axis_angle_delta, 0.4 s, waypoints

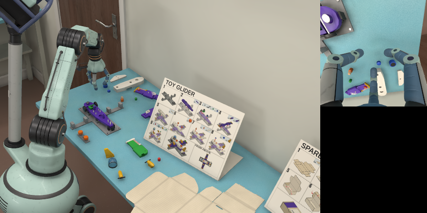R 398 362 75, -1 0 -100, 70 72 -1, 53, tips 0 -34 147, 30 17 147, -30 18 146. Base. Camera -536 -1371 1300, 50 65 -57, 79 -61 0

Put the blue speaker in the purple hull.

position: 6.6 4.4 -1.3; rotation: 0.01 -0.02 1.00 10.7; gripper: 3.5; thumb: 0.0 0.8 0.0; index: -0.9 -0.5 0.0; middle: 0.8 -0.5 0.0
